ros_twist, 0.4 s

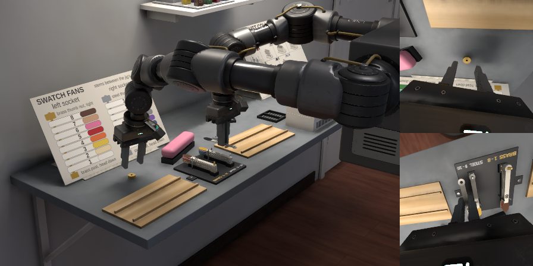R 585 -51 71, -1 -1 -100, 5 100 -1, 9. L 728 195 56, 20 -5 -98, 26 97 0, 40. Base. Camera -303 1290 743, 55 -75 -37, -81 -59 0

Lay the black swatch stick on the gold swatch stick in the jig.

right_twist: {linear: {x: -0.002, y: 0.013, z: 0.000}, angular: {x: 0.00, y: 0.00, z: 0.01}}
right_gripper: {position: 0.000}
left_twist: {linear: {x: 0.000, y: 0.000, z: 0.000}, angular: {x: 0.00, y: 0.00, z: 0.00}}
left_gripper: {position: 0.040}
cmd_vel: {linear: {x: 0.000, y: 0.000}, angular: {z: 0.000}}
